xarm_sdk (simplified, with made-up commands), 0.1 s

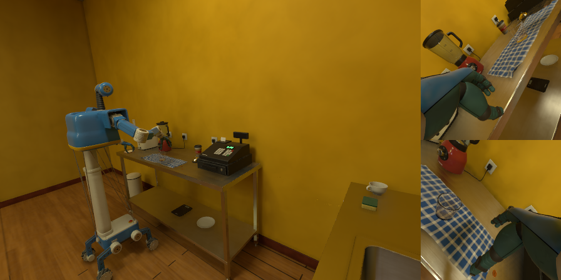R 475 -305 172, 0 1 -100, 99 15 0, 96, tips 15 -12 123, 21 105 124, 4 106 125. L 370 241 79, 15 -7 -99, -89 41 -17, 40, tips 15 -19 125, 21 -74 125, 4 -74 126. Base. Camera -655 -1921 656, 73 65 -22, 65 -75 -6
right.set_servo_cartesian([475.0, -305.5, 172.1, 179.9, -0.4, 98.4])
right.set_gripper_position(850)
right.move_thumb(15.2, -12.0, 123.0)
right.move_index(21.0, 105.1, 124.4)
right.move_middle(3.8, 106.4, 125.3)
left.set_servo_cartesian([369.9, 240.6, 78.8, -170.2, 0.1, -114.9])
left.set_gripper_position(357)
left.move_thumb(15.3, -19.0, 124.6)
left.move_index(21.1, -74.2, 125.3)
left.move_middle(4.3, -74.5, 125.5)
base.move(0.0, 0.0, 0.0)

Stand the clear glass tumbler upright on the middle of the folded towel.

finish()
